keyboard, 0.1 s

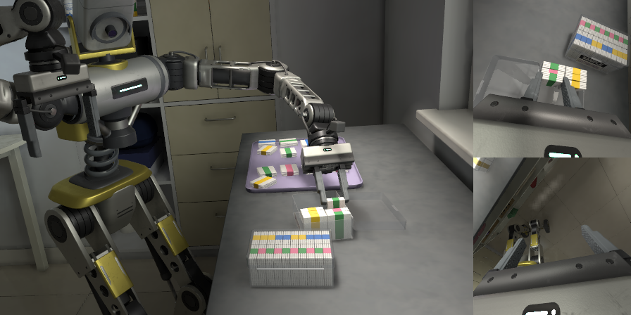R -312 210 770, 0 100 0, -57 0 -82, 110. L 178 438 940, 3 71 -70, -100 0 -4, 38. Base. Camera 518, -3 33 94, 100 8 0

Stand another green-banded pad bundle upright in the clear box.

L> x1
